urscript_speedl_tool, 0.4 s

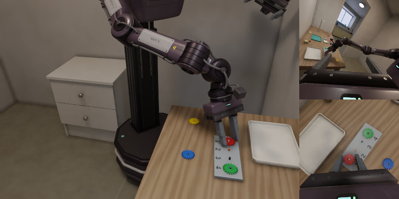R 218 489 579, 20 91 -37, -88 0 -47, 39. L 408 195 978, -72 7 -69, -65 -43 63, 110. Camera 517, -2 51 86, 100 4 0

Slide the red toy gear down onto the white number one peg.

speedl(in_tool([-0.002, 0.002, 0.005, 0.00, 0.00, 0.00]), a=5) # right
rq_move(187) # right
speedl(in_tool([0.000, 0.000, 0.000, 0.00, 0.00, 0.00]), a=5) # left
rq_move(0) # left
